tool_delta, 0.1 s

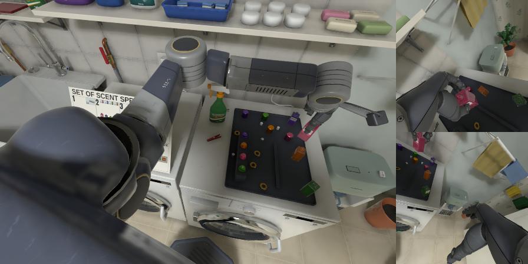R 461 422 -48, 0 100 0, 63 0 78, 96, tips 15 -12 123, 21 106 124, 4 106 125, -13 107 122, -28 104 102. L 357 419 348, 0 100 0, -75 0 -66, 26, tips 15 -25 124, 24 -66 125, 6 -67 125, -11 -42 56, -22 -42 51. Base. Head 39 52. Camera 677, 0 79 62, 100 0 0

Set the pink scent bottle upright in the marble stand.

R499500500500500500500 L501499500500500500485t502476492i498511496m499512496r500500500l501501500 B499504500
